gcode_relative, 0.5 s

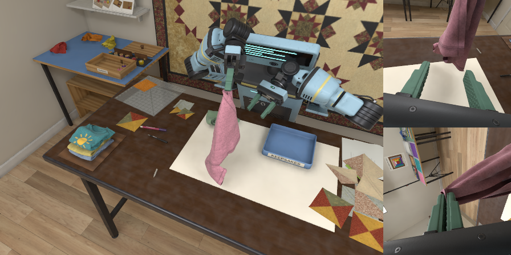R 612 -63 449, 80 22 -57, -55 -15 -82, 3. L 474 17 283, 81 -31 -51, -35 -94 1, 55. Base. Camera 1265 152 900, -65 -35 -68, -46 89 -1

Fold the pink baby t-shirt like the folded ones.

T1 G91 G1 X0.0 Y0.0 Z0.0 A0.0 B0.0 C0.0 S5.8
